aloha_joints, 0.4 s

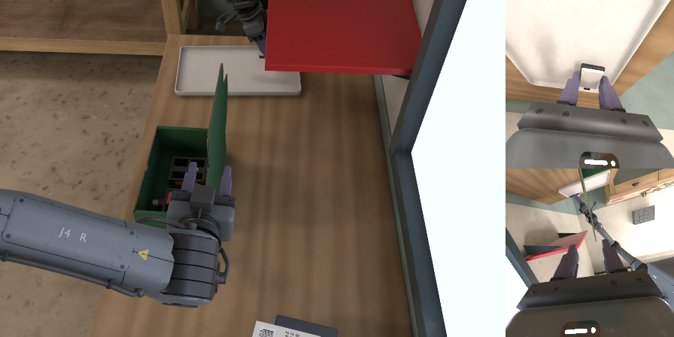R joints 38 49 -65 66 -63 57 1, 412 -211 288, -11 97 -20, -99 -9 9, 45. L joints 37 53 -100 70 -7 -19 105, 419 446 44, 40 6 -91, -14 99 1, 37. Torso joints 742. Base. Camera 568 -713 937, -11 63 -77, 99 17 0
[0.653, 0.933, -1.740, 1.216, -0.115, -0.325, 1.829, 0.39, 0.655, 0.850, -1.138, 1.156, -1.108, 0.992, 0.022, 0.48, 0.742, 0.000, 0.000, 0.000]

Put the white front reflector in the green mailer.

[0.624, 1.019, -1.774, 1.561, -0.052, -0.583, 1.822, 0.33, 0.655, 0.850, -1.138, 1.157, -1.108, 0.991, 0.022, 0.48, 0.742, 0.000, 0.000, 0.000]
